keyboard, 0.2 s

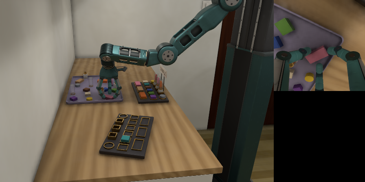R -131 479 1140, 0 100 0, 6 0 -100, 46, tips 0 -32 152, 27 16 153, -27 16 153. Base. Camera 510, 1 37 93, 100 -2 0

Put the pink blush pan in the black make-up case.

> f7 x10 thumb 0 3 0 index -4 -2 0 middle 2 -3 0
